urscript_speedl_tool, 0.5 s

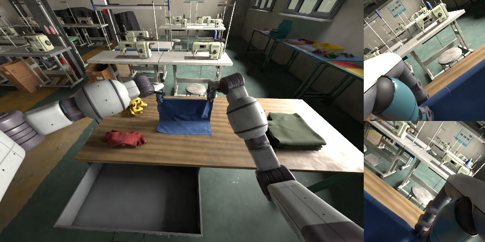R 186 458 677, -3 97 25, -11 -25 96, 0, tips 22 43 153, 31 61 154, 4 60 153. L -141 477 686, 3 97 26, -15 26 -95, 0, tips 23 -47 154, 31 -64 155, 7 -60 154. Base. Head 0 45. Camera 1471, 0 71 71, 100 0 0

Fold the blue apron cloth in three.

speedl(in_tool([-0.004, 0.005, 0.057, 0.00, 0.00, 0.00]), a=5) # right
rq_move(255) # right
set_thumb([0.000, 0.000, 0.000]) # right
set_index([0.000, 0.000, 0.000]) # right
set_middle([0.000, 0.000, 0.000]) # right
speedl(in_tool([-0.002, -0.005, 0.057, 0.00, 0.00, 0.00]), a=5) # left
rq_move(255) # left
set_thumb([0.000, 0.000, 0.000]) # left
set_index([0.000, 0.000, 0.000]) # left
set_middle([0.000, 0.000, 0.000]) # left
set_base([0.000, 0.000, 0.000])
set_head([0.00, 0.00])
